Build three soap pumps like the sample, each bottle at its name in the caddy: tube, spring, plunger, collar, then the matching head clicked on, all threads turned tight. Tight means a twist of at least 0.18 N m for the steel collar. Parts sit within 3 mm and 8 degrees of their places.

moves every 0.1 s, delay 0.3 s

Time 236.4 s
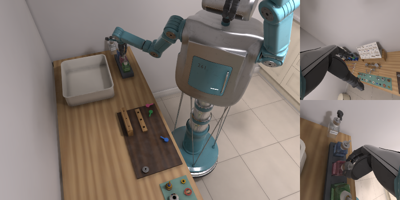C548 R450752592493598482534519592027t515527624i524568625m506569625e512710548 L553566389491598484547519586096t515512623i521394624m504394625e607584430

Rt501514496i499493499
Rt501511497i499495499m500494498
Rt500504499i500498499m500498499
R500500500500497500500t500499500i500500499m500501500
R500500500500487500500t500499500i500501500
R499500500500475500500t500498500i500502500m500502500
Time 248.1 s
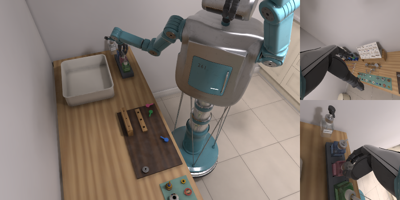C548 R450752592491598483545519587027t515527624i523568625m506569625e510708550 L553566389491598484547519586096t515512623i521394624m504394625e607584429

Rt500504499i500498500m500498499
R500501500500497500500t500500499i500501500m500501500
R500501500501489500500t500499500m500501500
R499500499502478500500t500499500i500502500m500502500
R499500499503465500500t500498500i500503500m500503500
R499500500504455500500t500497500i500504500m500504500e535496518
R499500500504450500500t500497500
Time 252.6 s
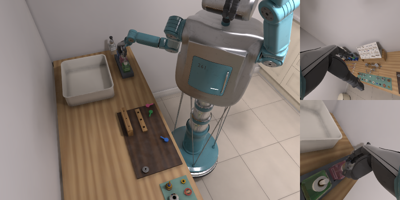C548 R450753592500600500429500571027t516525624i524567625m506568626e538708556 L553566389491598484547519586096t515512623i521394624m504394625e606584430

Rt501510498i499496499m500494498
Rt500503499i500499499m500498499
R500500500500498500500t500499500i500501500m500501500
R500500500500494500500t500499500i500501500m500501500
R500500500500490500500t500498500i500502500m500502500
R500500500500489500500t500498500i500503500m500502500
R500500500500489499500t500495500i500505500m500506500
Rt500496500i500505500
R500499500500498500500
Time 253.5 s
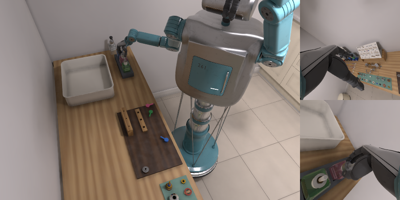C548 R450753592500600500422500563032t516523624i524569625m506570626e539706558 L553566389491598484547519586096t515512623i521394624m504394625e606584430

Rm500501499
R500500500
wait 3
R499499499500499500500t500505500i500496500m500496500
R498499499
R498500499i500496500m500496500
Rt500504500i500496500m500496500
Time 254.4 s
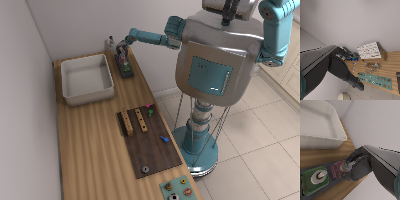C548 R450753592500600500418500557041t515519624i524575625m506575625e540704560 L553566389491598484547519586096t515512623i521394624m504394625e606584430

Ri500496500m500496500
Rt499503500i500496500m500496500
Rt500506499i499498500
R500500500500502500500t502521494i499491498m500492497
R500500500500509500500t504534487i498484495m499485494
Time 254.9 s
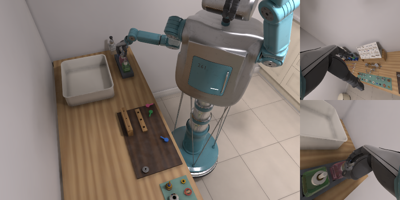C548 R449752591500600500417500556030t516524624i524569625m506570625e540704560 L553566389491598484547519586096t515512623i521394624m504394625e606584430

R500500500500516500500t504537484i498481493m499483492
R500500500500520500500t504537484i497479493m499481492
R500500500500521500500m500481492
R500499500500521500500
R500499500500520500500
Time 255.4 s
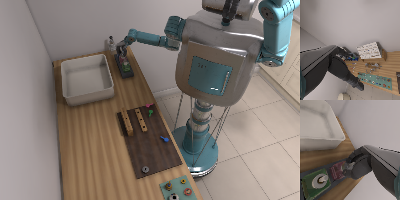C548 R449753591500600500425500566026t515528624i524568625m505568625e538707558 L553566389491598484547519586096t515512623i521394624m504394625e606584430

R500500500500515500500
R500500500500510500500
R500500500500507500500
R500500500500507500500
R500500500500506499500
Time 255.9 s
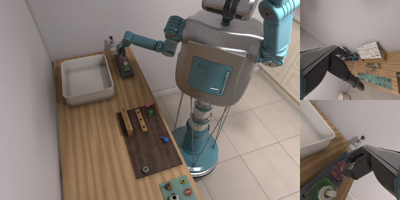C548 R449753591500600500454500589025t514527624i524567625m506568625e531712551 L553566389491598484547519586096t515512623i521394624m504394625e606584430

R500500500500505499500
R500500500500504500500
hold
hold
R500499499500502500500
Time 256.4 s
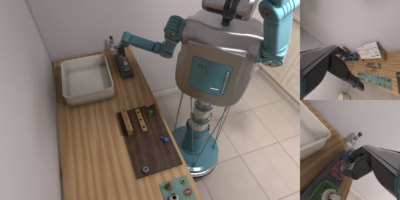C548 R449753591500600499463501593025t514527624i524567625m506568625e529713549 L553566389491598484547519586096t515512623i521394624m504394625e606584430

R500499499500504500500
R500500500500505500500
R500500500500506500500t507537483
R500500500500506500500
R500500500500505500500
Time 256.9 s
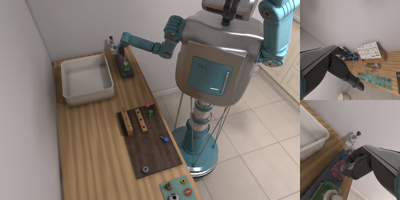C548 R449752591500600500467500595025t514527624i524567625m506568625e528713549 L553566389491598484547519586096t515512623i521394624m504394625e606584430

hold
hold
hold
R500499500500503499500
R500499500500505499500
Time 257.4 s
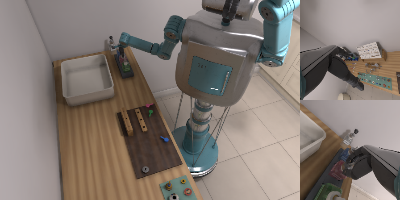C548 R449753591500600500476500597025t516528624i524568625m506568625e526714547 L553566389491598484547519586096t515512623i521394624m504394625e606584430

R500500500500506500500
R500500500500506500500
R500500500500506500500
R500500500500505500500
R500500500500503500500
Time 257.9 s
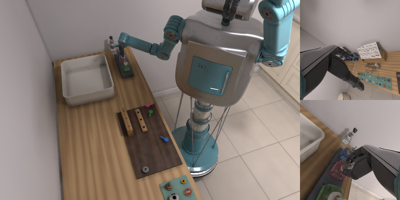C548 R449752591500600500481500598025t516528624i524568625m506568625e524714547 L553566389491598484547519586096t515512623i521394624m504394625e606584430

hold
hold
R500500500500503500500
R500500500500505500500
R500500500500505500500
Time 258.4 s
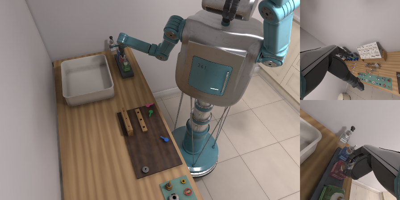C548 R449752591500600500488500599025t515528624i524568625m506568625e522714546 L553566389491598484547519586096t515512623i521394624m504394625e606584430

R500500500500506500500
R501500500500506500500
R501500500500506500500
hold
R500500500
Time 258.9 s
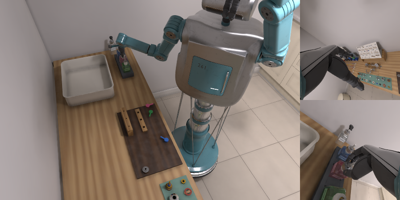C548 R449752591500600500496500600025t514528624i525567625m506569625e520715544 L553566389491598484547519586096t515512623i521394624m504394625e606584430

Rt510537484
hold
hold
R500500500500504500500
R500500500500507500500
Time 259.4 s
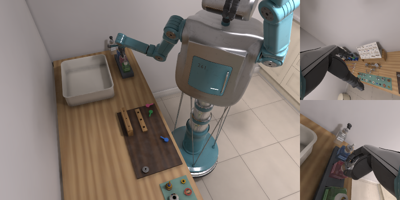C548 R449752591500600500500500600025t513528624i525567625m506569625e519715544 L553566389491598484547519586096t515512623i521394624m504394625e606584430

hold
hold
Rt511537483i496480493
hold
hold
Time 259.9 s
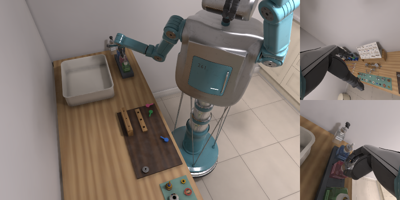C548 R449752591500600500505500600025t513528624i525567625m506569625e517715543 L553566389491598484547519586096t515512623i521394624m504394625e606584430

R501500500500504499500
R501500500500506500500
R500500500500507500500
R500500500500507500500
Rt512537483m499480492
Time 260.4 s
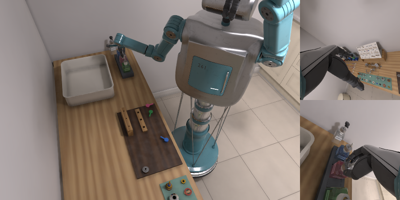C548 R449752591500600500508500600025t513528624i524567625m506569625e517715543 L553566389491598484547519586096t515512623i521394624m504394625e606584430

R501500500
hold
hold
R501500500500504500500t514537483
R501500500500507500500
R501500500499506499500
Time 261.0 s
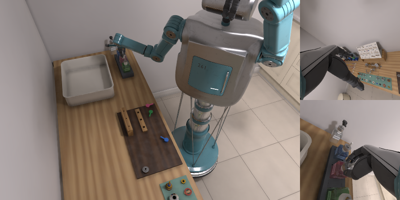C548 R449752591500600500514500599025t513528624i524567625m507569625e515715542 L553566389491598484547519586096t515512623i521394624m504394625e606584430

hold
R500500500500502500500
hold
hold
R500500500500501500500t511529489i497484495m499485494
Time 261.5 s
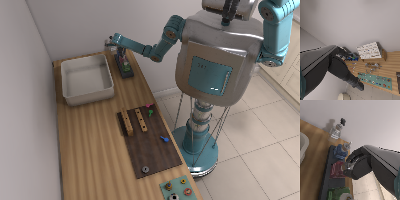C548 R449752591500600500519500598025t513528624i524567625m507569625e513714542 L553566389491598484547519586096t515512623i521394624m504394625e606584430

Rt504510498i499495499m500495499
Rt499500500i500501500m500501500
Rt499499500i500501500m500502500
Rt499499500i500502500m500502500
R500497500t500498500i500502500m500502500
R500485500t500494500i500505500m500505500
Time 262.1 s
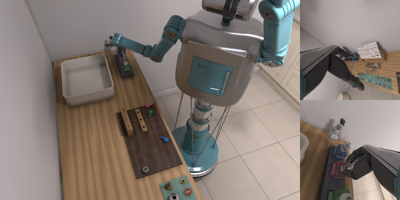C548 R449752591500600500520500598029t514526624i525569625m507570626e513714542 L553566389491598484547519586096t515512623i521394624m504394625e606584430

R500470499t501488500i499511500m500510500e498495508
R501460494500498500500i499511500m500510500e499494510
R503459487500493500500t501493500i499506500m500505500
R505473479500482500500t501497500
R507491472500471499500
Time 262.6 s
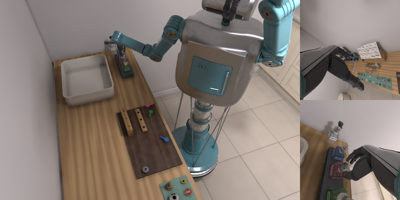C548 R449746591500600500520500598041t513520624i524575626m507576626e512713543 L553566389491598484547519586096t515512623i521394624m504394625e606584430

R507501469500466499500
R507503469499466500500e538504503
R507504468499466500500e538500504
R507504469499466500500e536498505
R507505469499466500500
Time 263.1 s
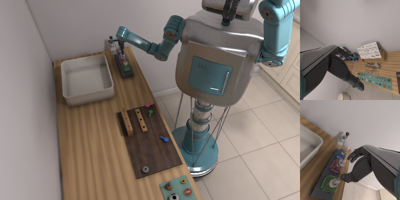C548 R452735579500600501482499598053t515513624i524581625m507581626e523715545 L553566389491598484547519586096t515512623i521394624m504394625e607584429

R507505469499466500500
R507505469500466500500
R507505469500465500500
R507505469499465500500
R507505469499466500500
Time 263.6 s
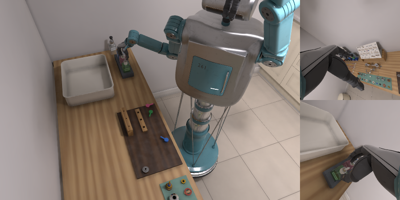C548 R455737562500600500428500569053t515512624i524581625m507581626e542714547 L553566389491598484547519586096t515512623i521394624m504394625e607584429

R506505469499466500500
R506506469499466500500
R507505469499466500500
R507505469499466500500
R506505469499465499500
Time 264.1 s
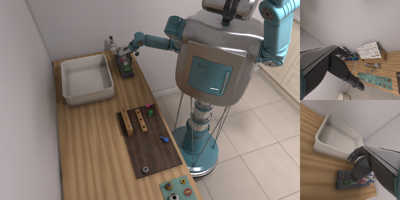C548 R459739545500600501401500512053t515512624i524581625m507581626e553707554 L553566389491598484547519586096t515512623i521394624m504394625e607584429

R506505469500465499500
R506505469500466500500
R507505469499467500500
R507506466499469500500
R508506462500474500500
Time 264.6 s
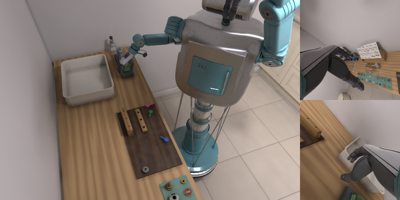C548 R462742528500600501413501450053t515512624i524581625m507581626e550697565 L553566389491598484547519586096t515512623i521394624m504394625e607584429

R510507452500485500500
R513508443
R514509438500499500500e488532471
R514509438e489534465
R513508438e490533461
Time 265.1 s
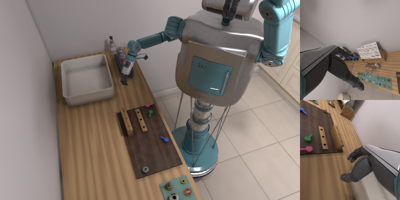C548 R466745508500600501447501415053t515512624i524581625m507581626e537696568 L553566390491598484547519586096t515512623i521394624m504394625e607584429

R513508439e491531457
R514509439e491528455
R514509438e484521460
R513509438499500500500e484517459
R513509439e484514457
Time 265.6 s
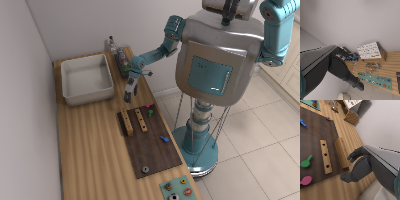C548 R473750475500600501448501415053t515512624i524581625m507581626e531713549 L553566389491598484547519586096t515512623i521394624m504394625e607584429

R514509438e484511456
R514508438e480506456
R514509438e481503455
R514509439e484501453
R514509439e484497451
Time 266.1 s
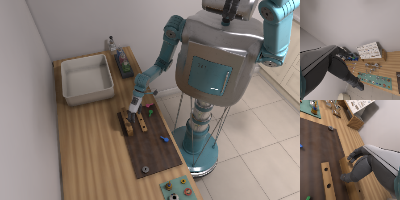C548 R480755441500600501448501415053t515512624i524581625m507581626e522722526 L553566389491598484547519586096t515512623i521394624m504394625e606584430

R515509438e482492450
R515509438e479486449
R514510439e477481448
R513511441e480476447
R512512445e491474447
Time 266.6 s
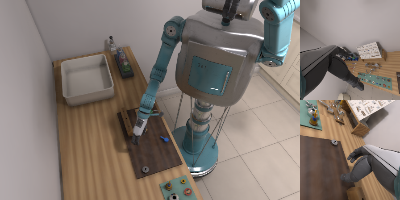C548 R487760408500600501448501415053t515512624i524581625m507581626e512722500 L553566389491598483547519586096t515512623i521394624m504394625e607584429

R510512456e504479456
R508513469
R505509485
hold
R501501500
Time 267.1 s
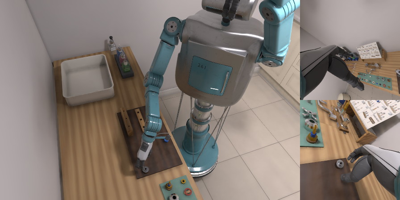C548 R494766377499600501448500415053t515512624i524581625m507581626e507708469 L553566389491598484547519586096t515512623i521394624m504394625e607584429

hold
hold
R500500500
hold
hold
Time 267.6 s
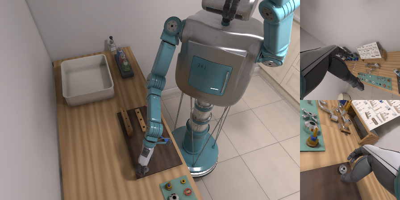C548 R494768374500600500448500415053t515512624i524581625m507581626e508708468 L553566389491598484547519586096t515512623i521394624m504394625e607584429

R500509500t500506500i500495500m500495500
R500517500
R500519500500499500500i500495500m500495500
R500516500t500504500i500495500m500495500
R500511500t500504500i500495500m500495500
R500507500t500504500i500495500m500494500
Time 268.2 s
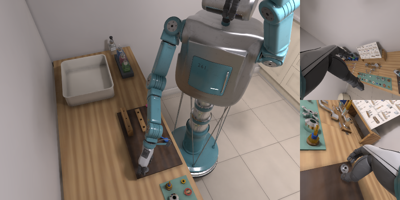C548 R494771374500600500448500415046t515516625i524577626m507577626e509708467 L553566389491598484547519586096t515512623i521394624m504394625e607584429

Rt500504500i500495500m500494500
R500501500t500505500i500495500m500494500
Rt500505500i500495500m500494500
Rt500500499i500494500m500499500
Ri500497500m500500499
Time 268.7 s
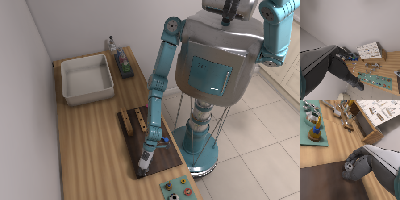C548 R494777374500600500449500414033t515522625i523570626m507569626e510707465 L553566389491598484547519586096t515512623i521394624m504394625e607584429

Rt501508498i500498499m500496498
Rt501515498i500497499m500493498
R500499501t501512499i500498499m500495499
R499490505t501511498i499496498m499494498
R497481512500498500500i499495499m499493498
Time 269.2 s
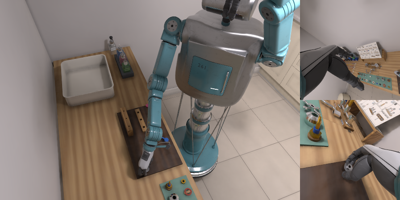C548 R494777374500600500449500414030t515522624i524565626m507567625e510707465 L553566389491598484547519586096t515512623i521394624m504394625e607584429

R494477528500495499500i499495499
R491475543500492499500t500512498i499494499
R489475552500490500500t500513497m500492497
R488476556500489500500t501515497i499493498e465500559
R488477558501489500500t501516496
